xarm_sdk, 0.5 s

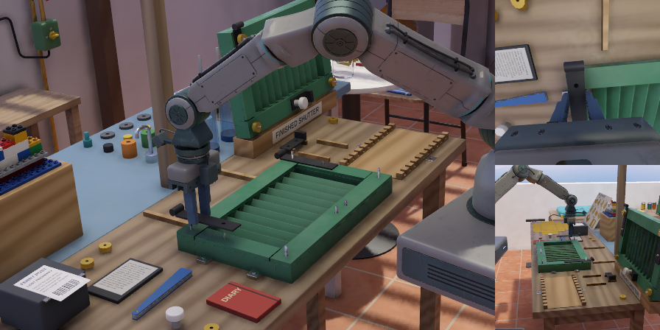R 549 348 864, -1 0 -100, 17 -98 0, 29. Base. Camera -575 1304 1608, 66 -64 -40, -72 -69 -6
arm.set_servo_cartesian([549.3, 348.0, 864.5, -179.7, 0.7, 10.0])
arm.set_gripper_position(226)
base.move(0.0, 0.0, 0.0)

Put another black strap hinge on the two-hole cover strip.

arm.set_servo_cartesian([549.7, 347.3, 842.0, -179.7, 0.7, 10.0])
arm.set_gripper_position(0)
